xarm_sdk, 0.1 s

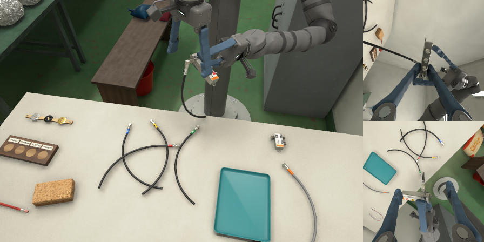R 661 -73 296, 5 -2 -100, -64 -77 -1, 124. L 638 -44 278, 73 -63 26, 3 40 91, 16. Camera 1228 13 753, -61 -13 -78, -16 99 -4
right.set_servo_cartesian([661.3, -73.3, 296.5, -179.2, -2.8, -40.0])
right.set_gripper_position(849)
left.set_servo_cartesian([637.7, -43.8, 278.1, 74.4, 18.2, 44.4])
left.set_gripper_position(113)

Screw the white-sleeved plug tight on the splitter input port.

right.set_servo_cartesian([661.1, -73.3, 296.7, -179.2, -2.9, -40.0])
right.set_gripper_position(850)
left.set_servo_cartesian([637.7, -43.7, 278.2, 74.4, 18.2, 44.4])
left.set_gripper_position(3)
